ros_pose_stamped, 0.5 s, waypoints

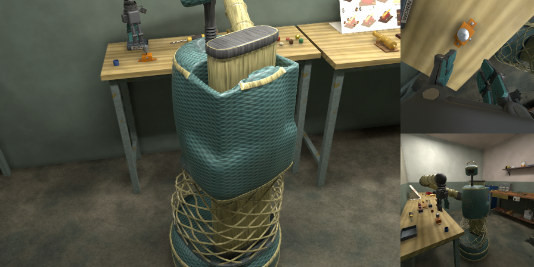R 651 32 985, 0 0 -100, -99 10 0, 56. Base. Camera -1001 741 1631, 69 -44 -57, -57 -82 -6
pose: {position: {x: 0.6505, y: 0.0325, z: 0.9848}, orientation: {x: -0.671, y: 0.742, z: 0.002, w: 0.001}}
gripper: {position: 0.0559}
base: {forward: 0.0000, left: 0.0000, turn_left: 0.000}

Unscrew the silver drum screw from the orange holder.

pose: {position: {x: 0.6747, y: 0.0127, z: 0.9824}, orientation: {x: -0.460, y: 0.888, z: -0.002, w: 0.004}}
gripper: {position: 0.0553}
